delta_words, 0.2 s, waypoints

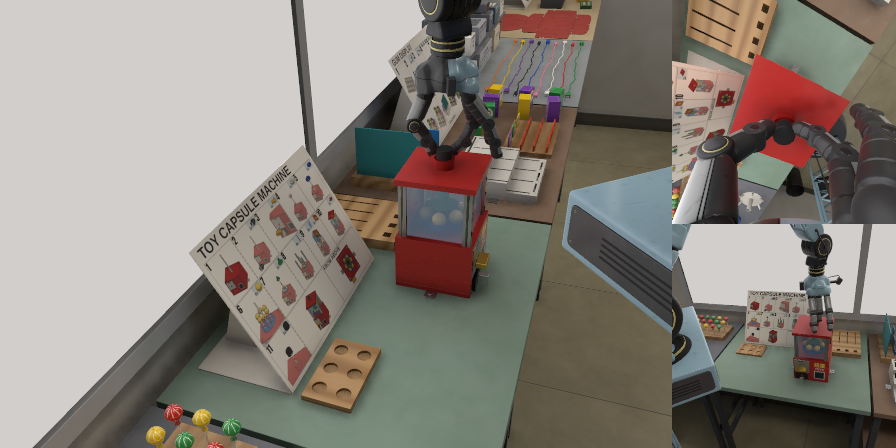R 175 493 1081, -1 100 2, 100 1 -1, 20, tips 0 -23 175, 30 94 176, 0 21 178, -30 94 176. Camera 785, -3 52 85, 100 7 0

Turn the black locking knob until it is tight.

R near 16 tipnear 1 cw 13 close 14t500521491i500500500m500464481r500500500
